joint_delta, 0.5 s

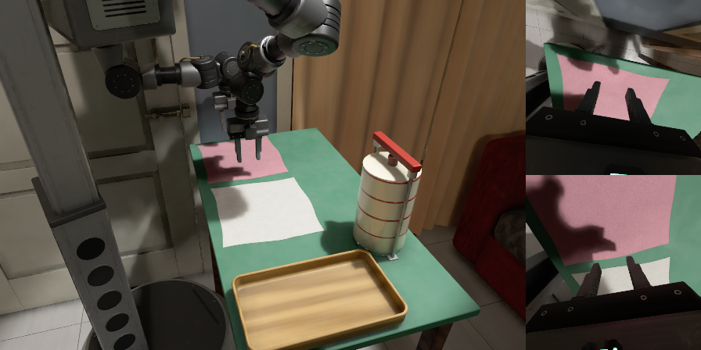R joints 62 5 -116 89 -61 -27 106, 360 -55 70, -1 0 -100, 93 -38 0, 46. L joints 6 -1 -21 90 13 -96 76, 432 149 70, 0 0 -100, 93 -38 0, 46. Torso joints 945. Base. Camera -169 -852 625, 49 68 -54, 80 -60 -1

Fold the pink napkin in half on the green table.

R483490495470517497479500 L509492516463496526489500 B500500500
